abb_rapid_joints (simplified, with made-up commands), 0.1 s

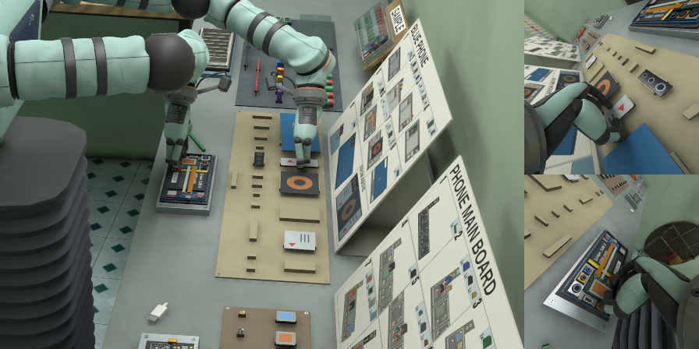R joints 103 8 -94 85 -121 122 -27, 367 52 22, 2 12 -99, -17 -98 -12, 6, tips 14 26 90, 15 53 93, 6 37 62. L joints 80 39 -75 58 139 -69 -47, 592 99 7, 0 0 -100, -3 100 0, 11, tips 14 -23 90, 15 -56 92, 5 -37 56. Torso joints 229. Base. Camera 530 -1356 853, -1 86 -52, 100 4 5
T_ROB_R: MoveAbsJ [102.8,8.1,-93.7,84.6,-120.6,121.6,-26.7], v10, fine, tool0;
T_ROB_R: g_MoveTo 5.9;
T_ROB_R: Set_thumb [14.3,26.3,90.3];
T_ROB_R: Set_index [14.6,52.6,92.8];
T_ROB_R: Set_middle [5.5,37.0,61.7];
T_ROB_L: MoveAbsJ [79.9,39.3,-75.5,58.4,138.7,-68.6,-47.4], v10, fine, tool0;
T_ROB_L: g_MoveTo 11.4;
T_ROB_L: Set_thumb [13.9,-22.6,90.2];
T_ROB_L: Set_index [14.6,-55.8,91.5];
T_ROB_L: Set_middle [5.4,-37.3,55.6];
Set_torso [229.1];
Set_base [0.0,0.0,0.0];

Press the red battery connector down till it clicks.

T_ROB_R: MoveAbsJ [102.5,8.5,-93.5,85.2,-120.7,121.3,-26.4], v30, fine, tool0;
T_ROB_R: g_MoveTo 8.9;
T_ROB_R: Set_thumb [14.2,26.2,90.3];
T_ROB_R: Set_index [13.6,58.6,95.8];
T_ROB_R: Set_middle [5.5,37.1,61.9];
T_ROB_L: MoveAbsJ [79.9,39.2,-75.5,58.2,138.7,-68.7,-47.4], v10, fine, tool0;
T_ROB_L: g_MoveTo 0.0;
T_ROB_L: Set_thumb [13.6,-24.7,89.4];
T_ROB_L: Set_index [15.3,-50.8,89.8];
T_ROB_L: Set_middle [5.4,-37.4,55.6];
